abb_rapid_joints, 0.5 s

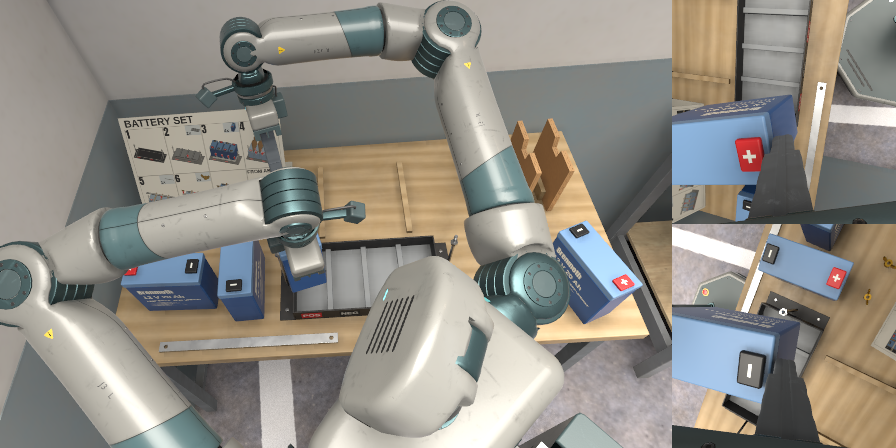R joints 115 32 -97 93 -55 96 -4, 564 -145 374, -22 10 -97, 88 -41 -24, 0. L joints 108 8 -70 127 103 -98 7, 378 -55 370, 22 -10 -97, -88 42 -24, 0. Torso joints 677. Base. Camera 23 132 1072, 44 -33 -84, -67 -74 -6
T_ROB_R: MoveAbsJ [115.0,32.5,-97.5,93.0,-55.4,96.0,-3.6], vmax, fine, tool0;
T_ROB_R: g_MoveTo 0.0;
T_ROB_L: MoveAbsJ [108.0,7.5,-70.3,127.1,103.5,-98.2,6.8], vmax, fine, tool0;
T_ROB_L: g_MoveTo 0.0;
Set_torso [676.9];
Set_base [0.0,0.0,0.0];

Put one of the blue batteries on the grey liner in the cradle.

T_ROB_R: MoveAbsJ [110.0,40.0,-100.3,98.3,-57.4,88.5,5.0], vmax, fine, tool0;
T_ROB_L: MoveAbsJ [98.2,11.1,-75.3,129.3,87.3,-94.3,-10.3], vmax, fine, tool0;
T_ROB_L: g_MoveTo 0.4;
Set_torso [678.8];
Set_base [0.0,0.1,0.0];
